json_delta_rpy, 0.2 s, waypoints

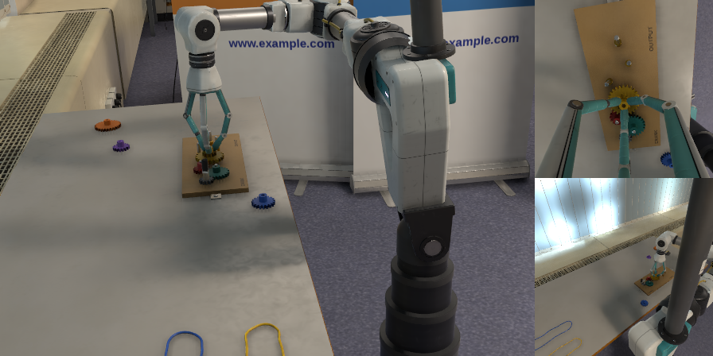R 420 -418 54, 1 2 -100, -82 58 0, 12, tips 0 -12 199, 11 6 198, -11 7 198. Base. Camera 333 1206 720, -3 -91 -42, -100 5 -5

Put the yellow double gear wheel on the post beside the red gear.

{"arm": {"position": {"x": -0.5, "y": 0.2, "z": -9.9}, "rotation": {"roll": 0.0, "pitch": -0.1, "yaw": 0.0}, "grip": 0.00, "thumb": {"thumb_x": 0.0, "thumb_y": 9.0, "thumb_z": -2.9}, "index": {"index_x": -11.1, "index_y": -5.9, "index_z": -4.0}, "middle": {"middle_x": 13.6, "middle_y": -9.1, "middle_z": -5.7}}, "base": {"forward": 0.0, "left": 0.1, "turn_left": 0.0}}
